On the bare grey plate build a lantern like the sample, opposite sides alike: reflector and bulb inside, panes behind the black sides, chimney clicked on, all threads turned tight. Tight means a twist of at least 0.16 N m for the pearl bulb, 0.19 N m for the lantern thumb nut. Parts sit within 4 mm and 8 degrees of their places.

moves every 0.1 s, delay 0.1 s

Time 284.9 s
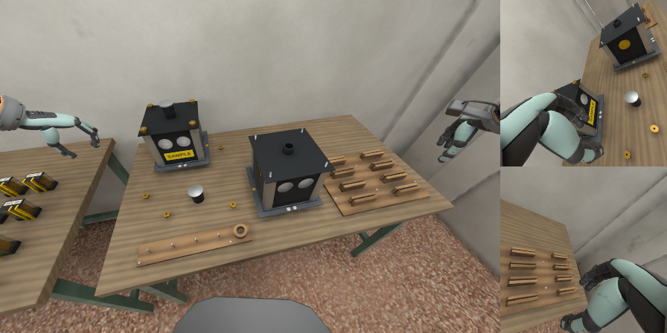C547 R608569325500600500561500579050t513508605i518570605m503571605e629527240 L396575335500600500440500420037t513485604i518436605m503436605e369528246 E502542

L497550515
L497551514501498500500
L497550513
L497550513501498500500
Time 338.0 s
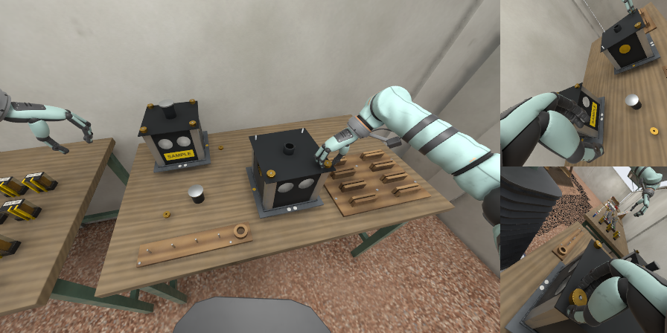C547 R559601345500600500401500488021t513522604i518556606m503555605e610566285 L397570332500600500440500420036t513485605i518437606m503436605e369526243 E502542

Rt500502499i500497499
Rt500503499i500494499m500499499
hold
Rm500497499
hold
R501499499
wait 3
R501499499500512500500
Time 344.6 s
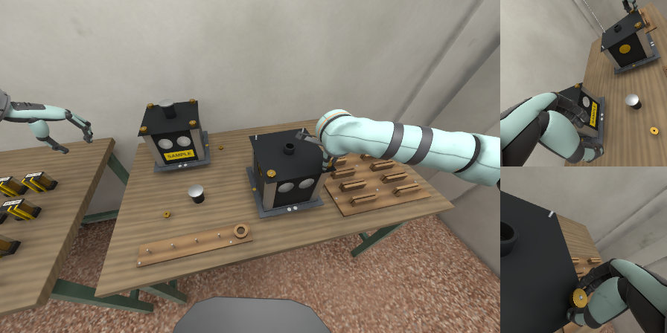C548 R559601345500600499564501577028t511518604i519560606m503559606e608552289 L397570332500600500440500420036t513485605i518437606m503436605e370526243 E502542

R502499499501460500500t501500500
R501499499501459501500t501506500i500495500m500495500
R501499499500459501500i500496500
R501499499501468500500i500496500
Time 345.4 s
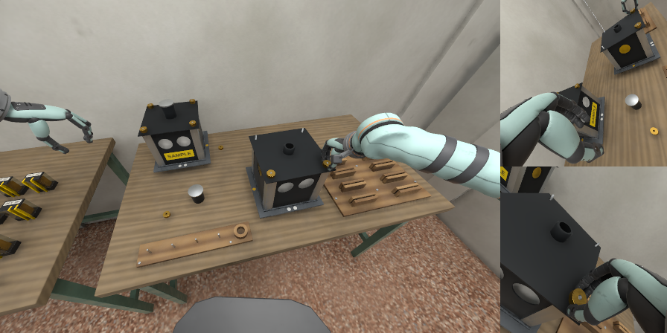C547 R559601345501600500488500599019t513522605i518555606m503553605e620558275 L397570333500600500440500420036t513485605i518437606m503436605e369526243 E502542

Rt500504499i500499499m500500499
R500499498500509500500t501508499i500497499m500500499
R501499498500525500500t500507499
R500499499500537500500t501505499m500498499
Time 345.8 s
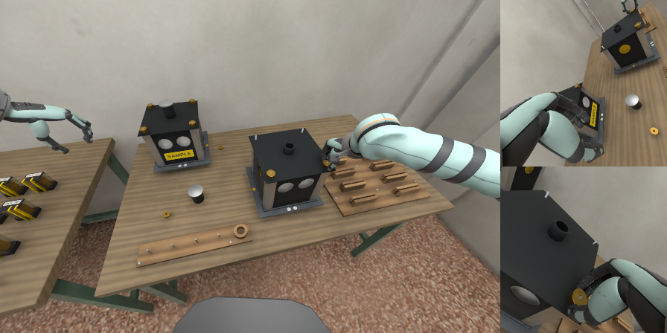C548 R559601345500600500494500600018t512523604i518555605m503553605e619558275 L397569332500600500440500420036t513485605i518437606m503436605e369526243 E502542

R500499499500540500500
R500499499500541500500t503504499
R501499499500541500500i499497499
R501498499500532500500
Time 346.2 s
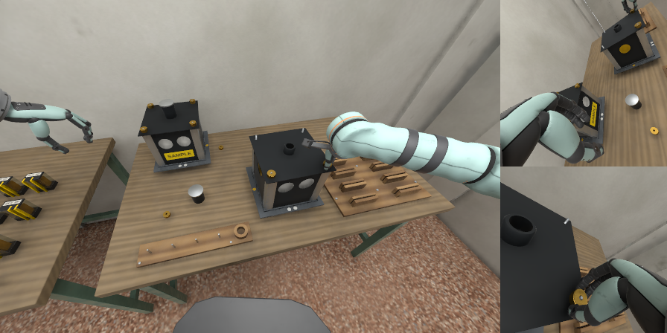C548 R559601345500600500556500583018t511524604i519554605m503553605e612556285 L397570332500600500440500420036t513485605i518437606m503436605e370526243 E502542

R501498499500515499500t503504499
Rt504505499
R501499498501501500500
hold
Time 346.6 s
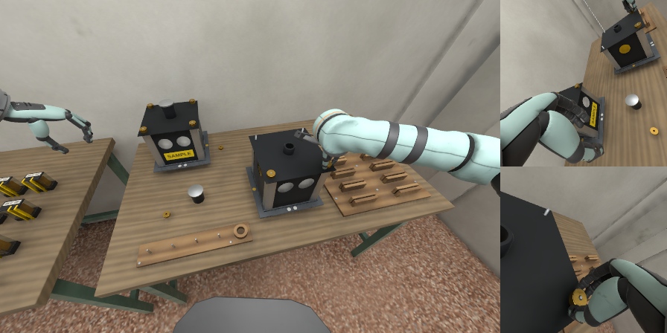C548 R559601345501600500572500570018t511523604i518554605m503553605e606553290 L397570332500600500440500420036t513485605i518437606m503436605e369526243 E502542

hold
hold
R500498499t502502500i500498500m500499500 L505512499t500501500i500499500m500499500
Rt500499500i500499500m500499500 L510527499500499500500
Ri500501500m500501500 L514539499
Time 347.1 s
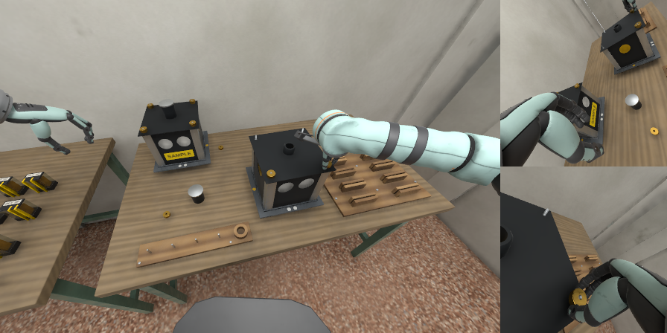C547 R559601345500600500572499569018t511523604i518555605m503553605e606553290 L398572333500600500440500420036t513485605i518437606m503436605e369527243 E502542

R501498499t500498500i500502500m500502500 L517545499500498500500
R501496499t500498500i500503500m500503500 L518549498
R500493499t500497500i500503500m500503500 L518550498500499500500
R500485499t501493500i500507500m500509500 L518550499501498500500
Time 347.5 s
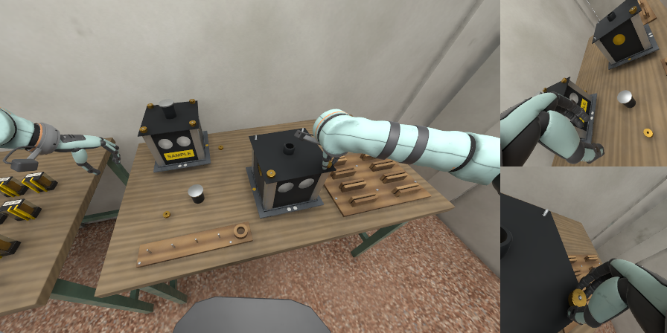C548 R559601345500600500572499569021t511521604i518556605m503554605e606552290 L404589333500600500442500419037t513485605i518436606m503436605e368531247 E502542

R503477498t501495500 L518549499501498500500
R510471495499499500500 L518549498e500523520
R520470491499498500500t501499500 L518550499500498500500
R533474486500497501500i499501500m501501500 L518549499
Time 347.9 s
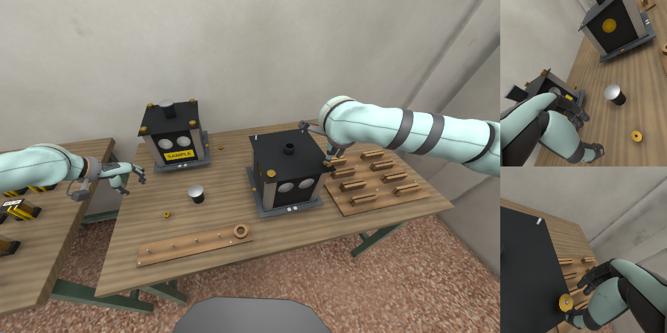C548 R560592344500600500572500570034t512516604i518563605m503563605e608547289 L412615332500600500444500417037t513486605i518436606m503436605e368540254 E502542

R543478482500496501500 L517550499
R547479481500496500500 L515549499501499501500
R547480481500496499500 L511546499
R546480481500496499500 L505536499
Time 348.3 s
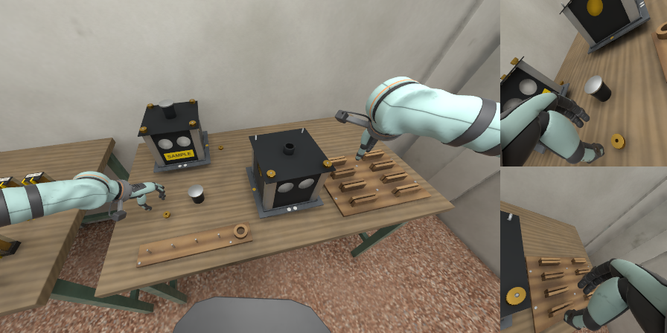C548 R574583338499600500568500573036t512515604i518564605m504564605e621541273 L419635332501600499445500417037t513486605i518436606m503436605e369555263 E502542

R545480481499496500500 L501524499500499500500
R544481481499496500500 L499512499
R542482482500496500500
R533485486500497500500
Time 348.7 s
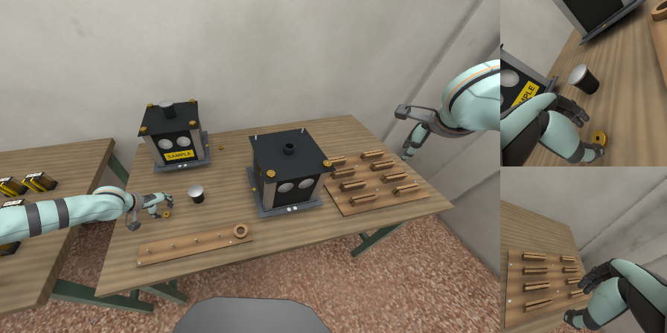C547 R597574329500600500563500578036t512515604i517564605m504564605e629535252 L421650332501600499446500416037t513486605i518436606m503436605e371564265 E502542

R522490491500498500500
R510495496
R503497499
hold
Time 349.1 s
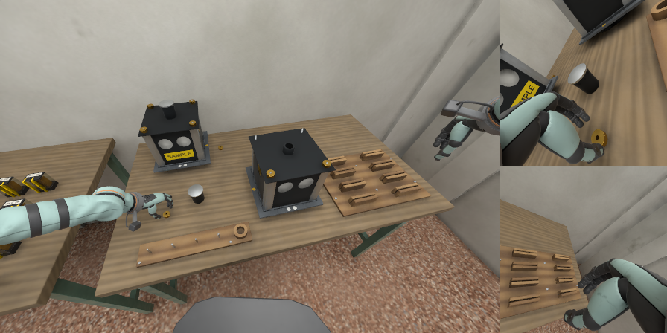C547 R607570326500600500560500580036t512515604i517564605m504564605e630530241 L421650333500600500446500416037t513486605i518436606m503436605e371564265 E502542

hold
R499499498
hold
hold
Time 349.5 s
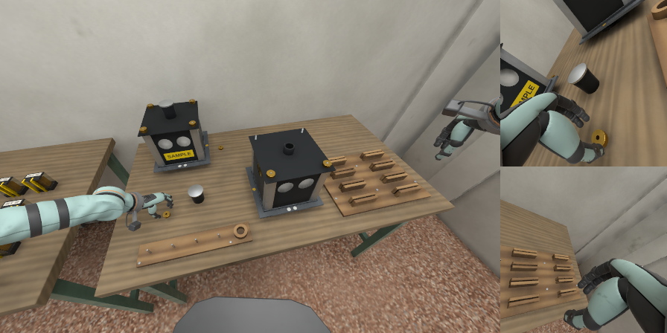C547 R607570325500600500560500580036t512515604i517564605m504564605e630530241 L421650332500600500446500416037t513486605i518436606m503436605e371564265 E502542

L499498499
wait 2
L500499499
hold
L500503499
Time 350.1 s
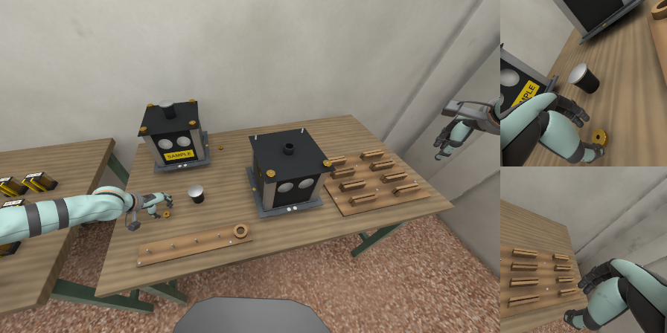C547 R607570326500600500560500580036t512515604i517564605m504564605e630530241 L420650332500600500446500416037t513486605i518436606m503436605e371564265 E502542

L500510499
L500513500
L500513500
L500509499t500494500i500506500m500505500
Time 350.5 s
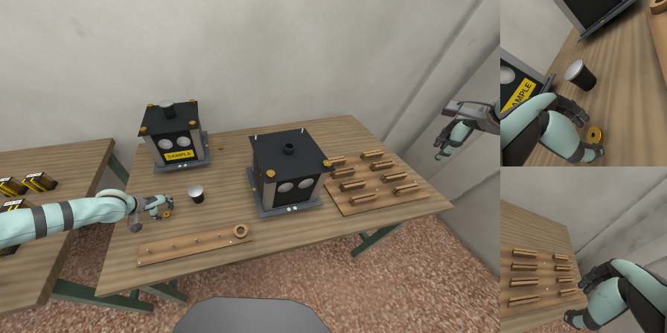C547 R607570326500600500560500580036t512515604i517564605m504564605e630530241 L420654333500600500446500416037t513486605i518436606m503436605e372567265 E502542

L500504499501500501500
Li500506500m500505500
Lt500495500i500507500m500505500
Lt500495500i500507500m500505500
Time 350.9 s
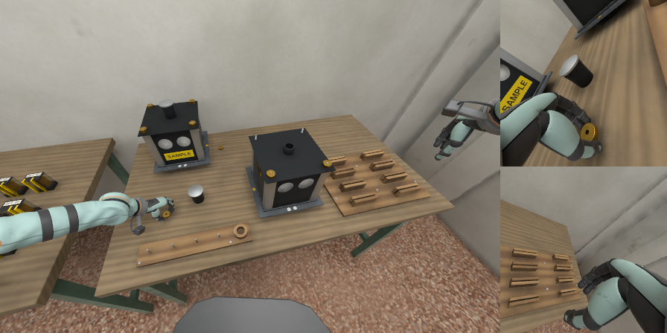C547 R607570325500600500560500580036t512515604i517564605m504564605e630530241 L420657333500600500446500416028t513481605i518441606m503440605e372570265 E502542

L500499499i500507500m500505500
Lt499500500i500502499m500505500
Lm500505500
Lm500505500
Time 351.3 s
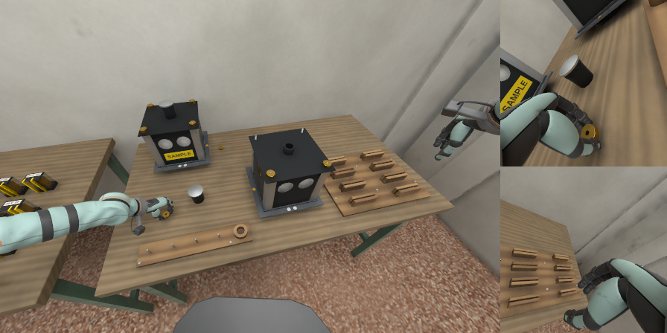C547 R607570326500600500560500580036t512515604i517564605m504564605e630530241 L420657333500600500446500416020t513478605i518446606m503446605e372570265 E502542

Lt500497500m500501500
Lt501490498i500505499m500501499
Lt501484495i499509497m501503498
L500492499t502483495i499511497m501505498
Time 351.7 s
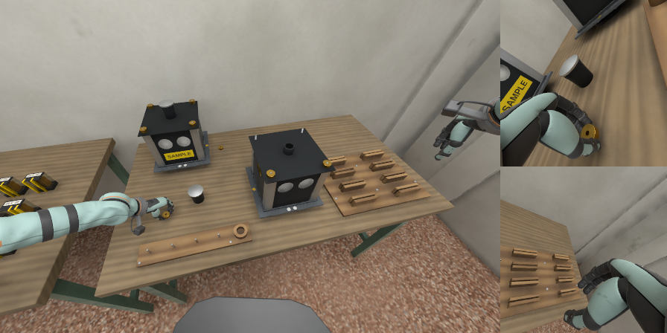C547 R607570326500600500560500580036t512515604i517564605m504564605e630530241 L420657333500600500446500416018t513477605i518447605m503448605e372570265 E502542

L500480499
L501466499i499512497m500506498
L503455500
L503449500t502482495i500513496
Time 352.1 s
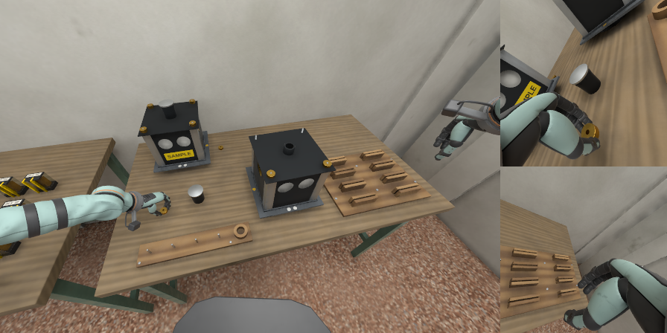C547 R607570325500600500560500580036t512515604i517564605m504564605e630530241 L420646332499600500446500416016t513476604i517447606m504449605e371564264 E502542

L504447500t501482494i500513495
L504448500
L504448500
L504447500
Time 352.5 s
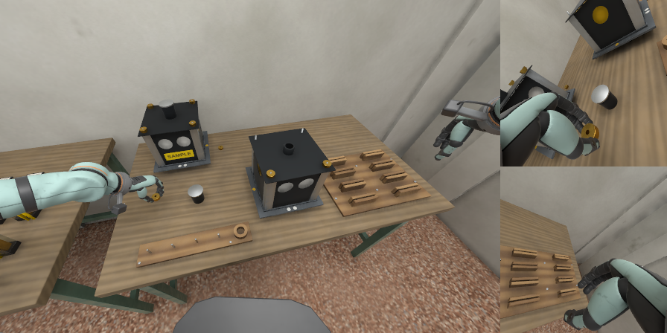C547 R607570326500600500560500580036t512515604i517564605m504564605e630530241 L422624333499600501446500416016t512476604i518448605m503449605e369550261 E502542

L504448500
L506449500
L509449502
L519455505
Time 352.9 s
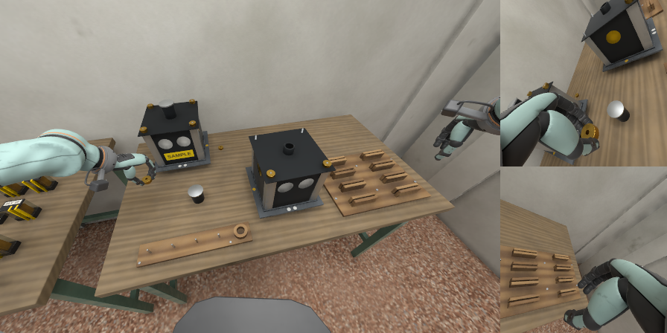C547 R607570326500600500560500580036t512515604i517564605m504564605e630530241 L424601334499600501446500416016t511476604i518448605m503449605e369539258 E502542

L531465508t504482495e507496520
L539477510e510503530
L544488511
L539495510
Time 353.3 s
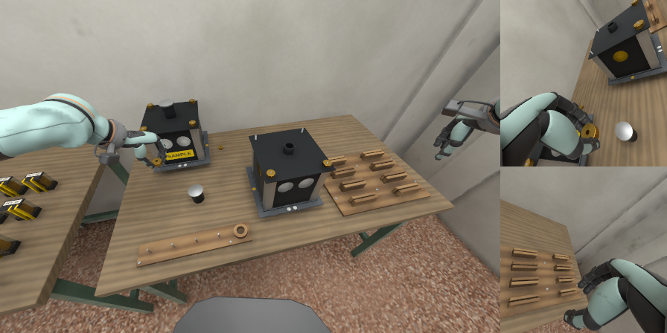C547 R607570326500600500560500580036t512515604i517564605m504564605e630530241 L438588337499600500446500416016t512477605i518448605m503449605e372537265 E502542

L528498507
L516499503
L506499500
L501499498
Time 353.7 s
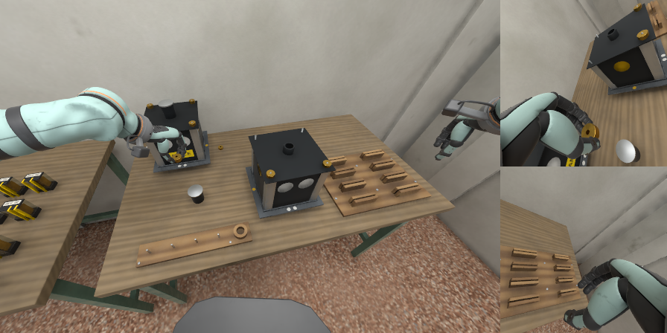C548 R607570325500600500560500580036t512515604i517564605m504564605e630529241 L449588340499600500446500416016t513477605i518447605m503449605e377541276 E502542

hold
hold
hold
B500499499
B500492489
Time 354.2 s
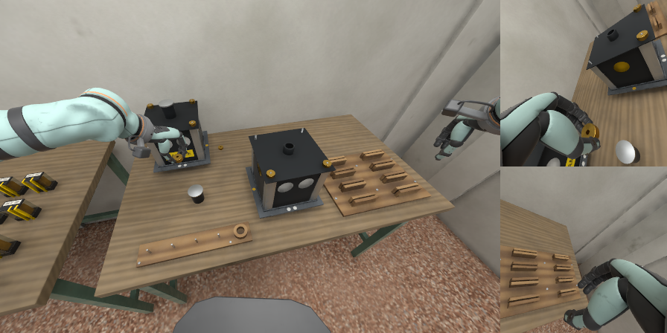C548 R607570325500600500560500580036t512515604i517564605m504564605e630530241 L449588340500600500446500416016t513477605i518447605m503449605e377541277 E502542

B499481472
L504497499500500500500 B497472459
B497470456
B498475464
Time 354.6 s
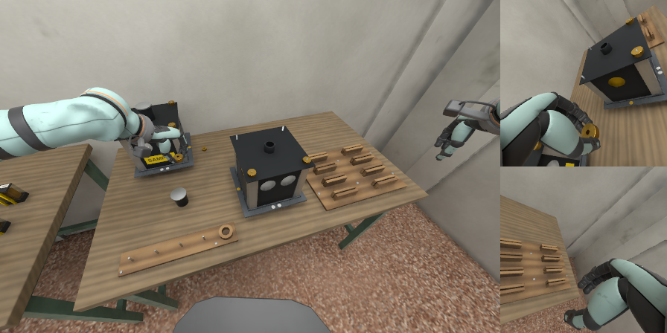C548 R608569325500600500560500580036t512515604i517564605m504564605e630529242 L450589340500600500446500416016t513477605i518447605m503449605e376541274 E502542

B499486481
B502491487
B507486476
B511477462
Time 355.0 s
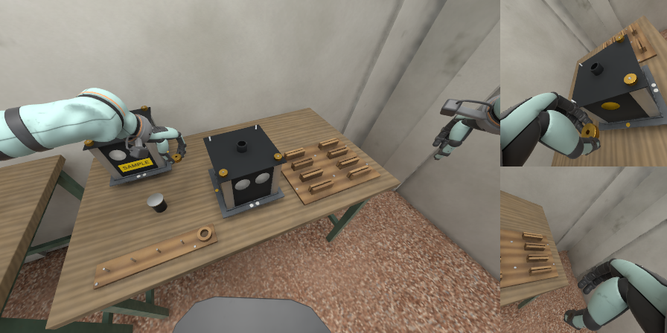C547 R606569326500600501560500580036t512515604i517564605m504564605e629530243 L448588341500600500446500416016t513477605i518447605m503449605e375541275 E502542

B512474458
B510478465
L507496497 B505488482
hold
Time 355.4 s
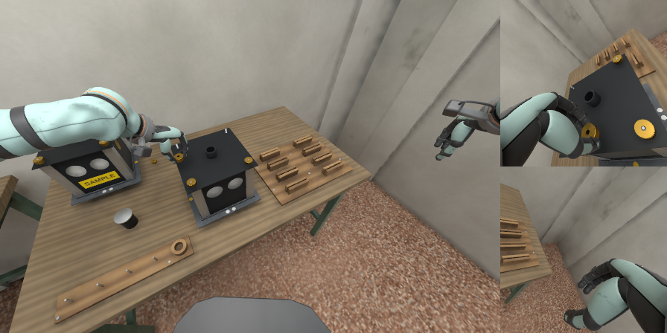C548 R607571325499600500560501580036t512515604i517564605m504564605e629529239 L450588340500600500446499416016t513477605i518447605m503449605e376541276 E502542

hold
hold
hold
hold
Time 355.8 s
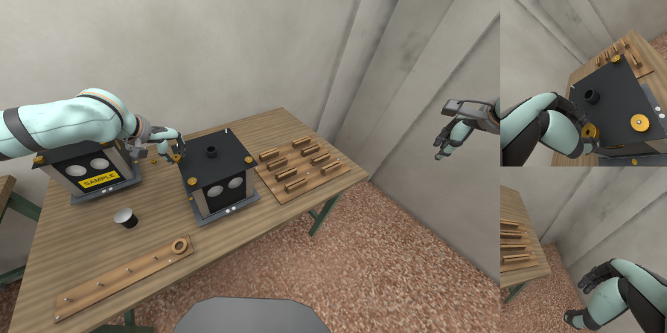C547 R607568326500600501560499580036t512515604i517564605m504564605e632530242 L449588340501600500446501416016t513477605i518447605m503449605e379541277 E502542

hold
R504499498500500500500
hold
hold
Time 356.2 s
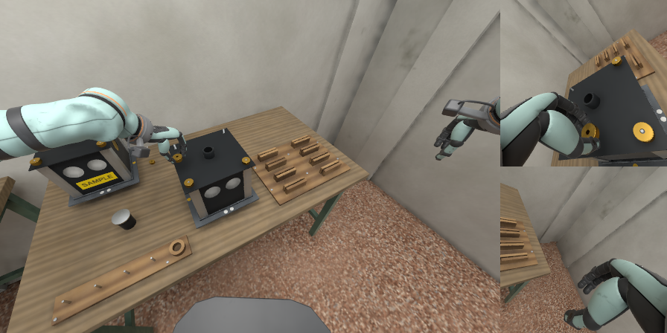C548 R607570325500600500560500580036t512515604i517564605m504564605e629529240 L449588340500600500446500416016t513477605i518447605m503449605e376541276 E502542

hold
R500498500 L500498500
Re500505502 Le500503501
R501498499e499508502 L501497499e500506501
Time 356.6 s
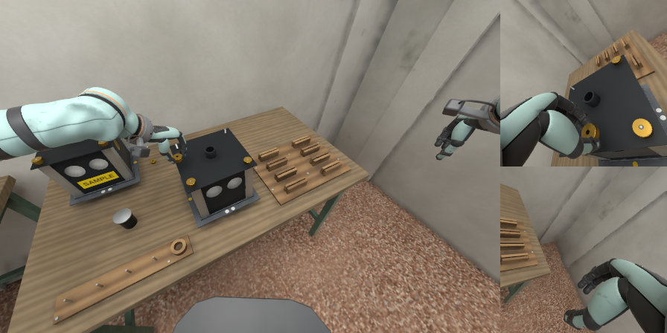C548 R607569325500600500560500580036t512515604i517564605m504564605e630529241 L449588340500600500446500416016t513477605i518447605m503449605e377541277 E502542

Re499511501 Le499508501
Re499513502 Le499509501
Re499515503 Le499511502
Re499517504 Le500512503
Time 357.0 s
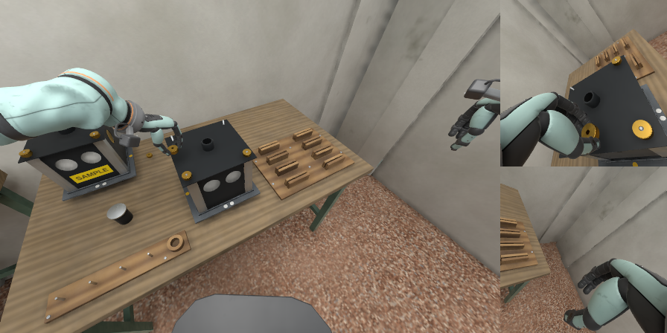C549 R607562322500600500560500580036t512515604i517564605m504564605e629526237 L449580336500600500446500416016t513477605i518447605m503449605e376536273 E502542

Re499518504 Le500513503
Re499517505 Le500513503
R500498499e500517506 L500498499e500512503
R500499498e500515506 Le500511504
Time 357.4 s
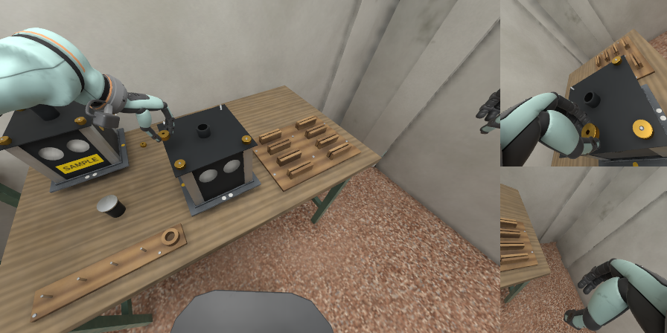C551 R607552317500600500560500580036t512515604i517564605m504564605e629524234 L449571332500600500446500416016t513477605i518447605m503449605e376532269 E502542

Re500512505 Le500510503
Re500509505 L499499499e500507503
R499499499
L500499499
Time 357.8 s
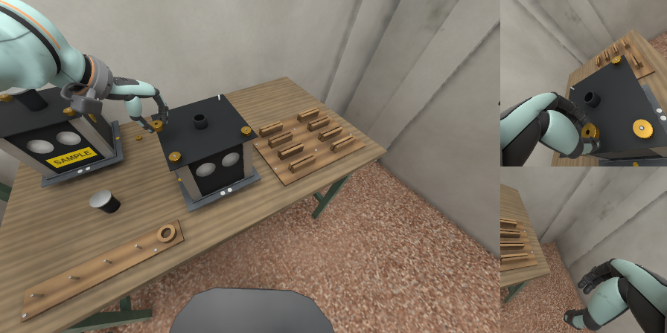C553 R607546313500600500560500580036t512515604i517564605m504564605e629523231 L449565328500600500446500416016t513477605i518447605m503449605e376530266 E502542

hold
hold
hold
L504500506500493500500
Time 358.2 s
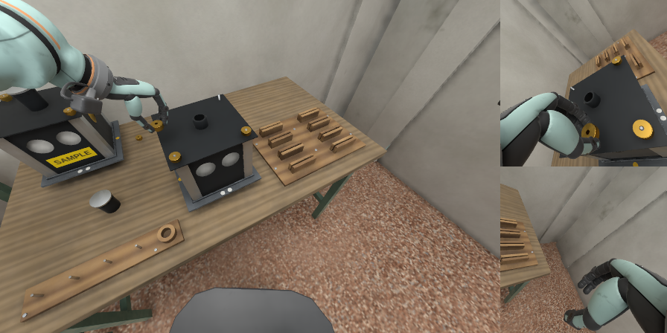C553 R606546313500600500560500580036t512515604i517564605m504564605e629523232 L449565328500600500446500416016t513477605i518447605m503449605e376530267 E502542

L508500514500485500500
L512500522500478500500
L515501527500473500500
L517501529501471500500
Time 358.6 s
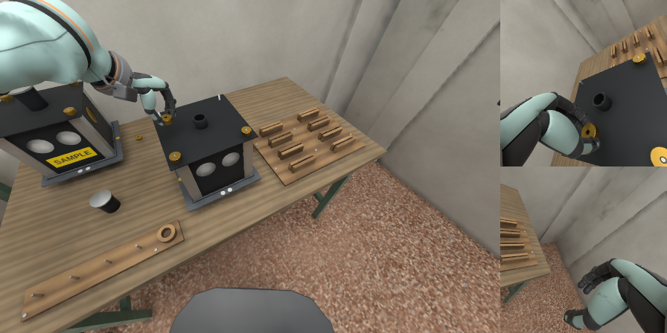C553 R606546313500600500560500580036t512515604i517564605m504564605e629523232 L452565334500600500464500407016t513477605i518447605m503449605e380530274 E502542

L517500529501470500500
L516500528501470500500
L516500528501470501500
L516500529501470501500
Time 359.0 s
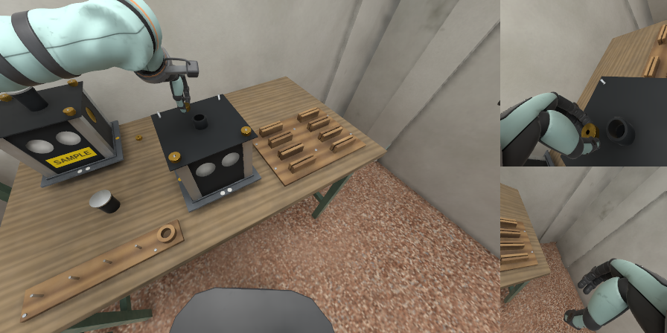C553 R606546313500600500560500580036t512515604i517564605m504564605e628523232 L460566349500600499513499401016t513477605i518447605m503449605e394528289 E502542

L516501529501470500500
L516501529501470500500
L516500529501470500500
L516500529501471500500
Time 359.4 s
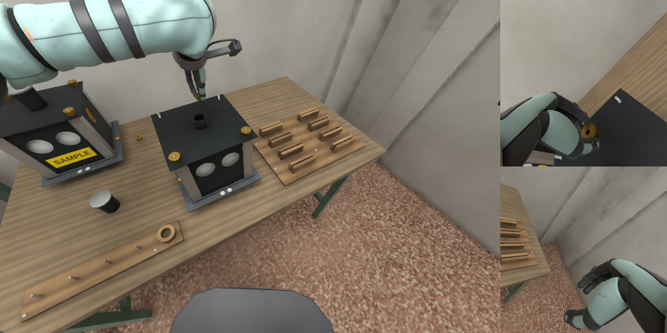C553 R606546313500600500560500580036t512515604i517564605m504564605e628523232 L467567362500600499556499417016t513477605i518447605m503449605e415524299 E502542

L515501528501471500500
L513502525501474500500
L511503520501479500500
L506507512501486500500
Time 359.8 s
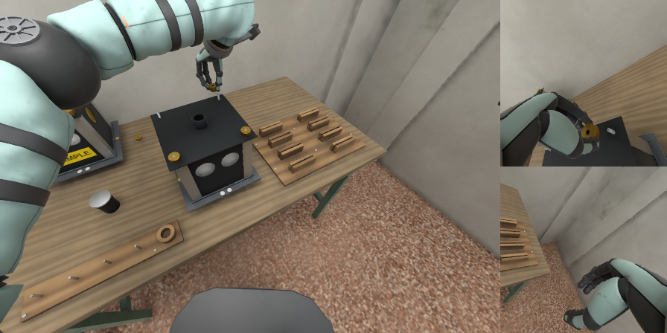C553 R606546313500600500560500580036t512515604i517564605m504564605e628523231 L474568374500600499584499446016t513477605i518447605m503449605e441525304 E502542

L502510504501493500500
L499507500
hold
hold
